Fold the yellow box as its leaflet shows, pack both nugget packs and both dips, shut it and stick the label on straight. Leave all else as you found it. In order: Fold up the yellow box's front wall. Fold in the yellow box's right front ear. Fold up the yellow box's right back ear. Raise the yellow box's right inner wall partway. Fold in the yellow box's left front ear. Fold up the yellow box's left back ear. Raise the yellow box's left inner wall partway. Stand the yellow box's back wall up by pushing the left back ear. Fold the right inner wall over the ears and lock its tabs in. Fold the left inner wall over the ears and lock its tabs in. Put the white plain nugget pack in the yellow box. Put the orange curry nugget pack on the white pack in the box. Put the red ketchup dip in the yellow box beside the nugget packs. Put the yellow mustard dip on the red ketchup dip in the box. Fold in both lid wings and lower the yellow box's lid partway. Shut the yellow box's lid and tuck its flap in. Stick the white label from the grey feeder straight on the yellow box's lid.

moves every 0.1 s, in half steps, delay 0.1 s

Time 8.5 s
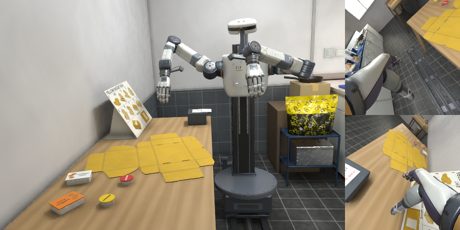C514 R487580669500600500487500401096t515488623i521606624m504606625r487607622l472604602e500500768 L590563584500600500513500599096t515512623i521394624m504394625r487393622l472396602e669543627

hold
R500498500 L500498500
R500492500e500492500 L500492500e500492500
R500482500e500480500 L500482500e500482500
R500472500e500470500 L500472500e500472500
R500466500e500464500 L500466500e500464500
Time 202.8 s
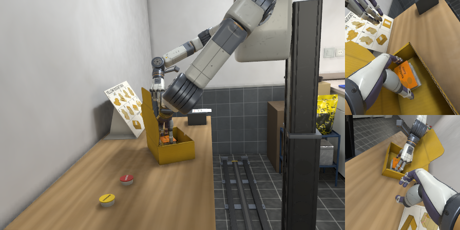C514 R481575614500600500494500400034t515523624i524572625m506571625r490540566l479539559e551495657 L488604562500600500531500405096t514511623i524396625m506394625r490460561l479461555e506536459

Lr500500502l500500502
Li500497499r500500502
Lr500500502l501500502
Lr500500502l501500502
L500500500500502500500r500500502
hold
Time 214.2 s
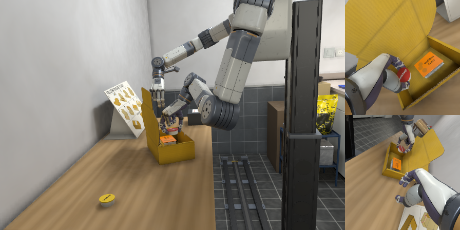C514 R481575614500600500494500400034t515523624i524572625m506571625r490540566l479539559e551495657 L494589543500600500599500512037t515480624i524428626m506428625r490458556l478458551e534554464

L490570499
L490586497
L490582497e508502497
L494566499e504500500
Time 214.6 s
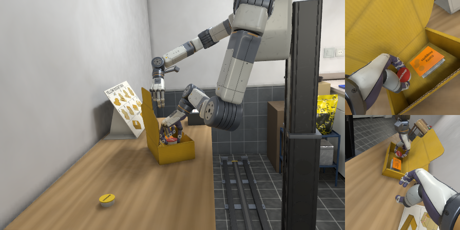C514 R481575614500600500494500400034t515523624i524572625m506571625r490540566l479539559e551495657 L493603542500600500599500512037t515480624i524428626m506428625r490458556l478458551e536555464

L498552498
L500534500
L500522500t502487498i499507498m500506499r500499499
hold
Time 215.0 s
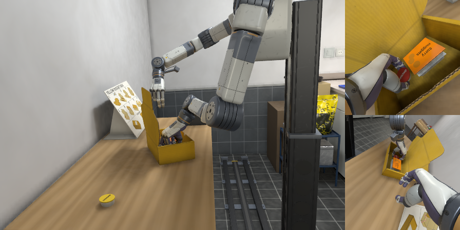C514 R481575614500600500494500400034t515523624i524572625m506571625r490540566l479539559e551495657 L492613542500600500599500512037t515480624i524428626m506428625r490458556l478458551e537555464

hold
L500500500
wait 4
R500500498 L500498500
hold
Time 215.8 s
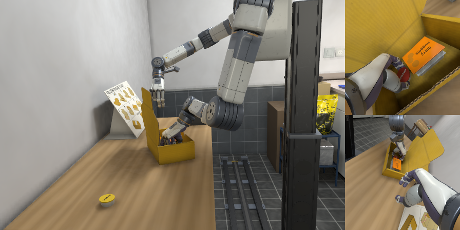C514 R481575614500600500494500400034t515523624i524572625m506571625r490540566l479539559e551495657 L492614542500600500599500512037t516480624i523428625m506428625r490457556l478458551e537555464

hold
L500500500
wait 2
Lt500494499i500503499m500503499
Lt499500500i500501500m500501500
Lt500502500i500498500m500498500
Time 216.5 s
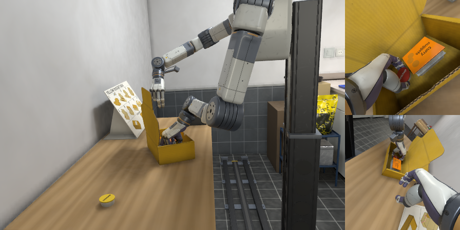C514 R481575614500600500494500400034t515523624i524572625m506571625r490540566l479539559e551495657 L492613542500600500599500512038t516481624i524427625m506428626r490457556l478458551e537555464

Lt500504500i500496500m500496500
Lt500509500i500489500m500488500r500501502l500501501
Lt500512500i500487500m500486500r500502506l500500503
Lt500508500i500491500m500490500r500502506l500501504
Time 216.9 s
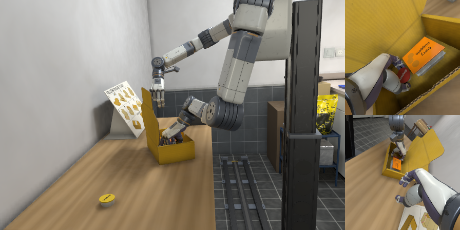C514 R481575614500600500494500400034t515523624i524572625m506571625r490540566l479539559e551495657 L492613542500600500599500512054t515488624i524419625m506419626r490458557l478459552e537555464

Lm500496500r500502504
Lr500501503l501502504
Lr500500502
Lr500500502l501501503
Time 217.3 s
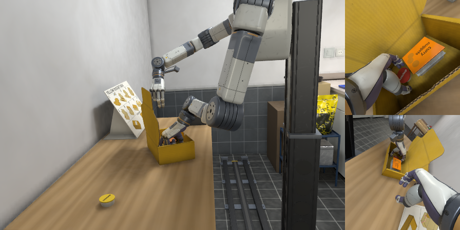C514 R481575614500600500494500400034t515523624i524572625m506571625r490540566l479539559e551495657 L492613542500600500599500512066t515494624i524413625m506412626r490460563l478460557e537555464

Lr500500502
hold
Lr500499501l500500501
hold
L500494500
L502458500
L502420500
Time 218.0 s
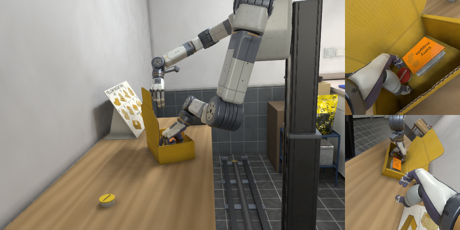C514 R481575614500600500494500400034t515523624i524572625m506571625r490540566l479539559e551495657 L492613542500600500599500512066t515494624i524413625m506412626r490460566l479461560e537555464

L504398502e481494496
L506402495e479492494
L516430462500502500500e494492462
L529466423e514490422
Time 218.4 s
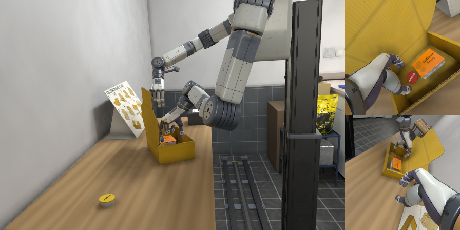C514 R481575614500600500494500400034t515523624i524572625m506571625r490540566l479539559e551495657 L493595542500600500599500512066t515494624i524413625m506412626r490460566l479461560e535554463

L538484400e526484399
L538486396500502500500e528474393
L534486396e527464391
L526488399500502500500e524456393
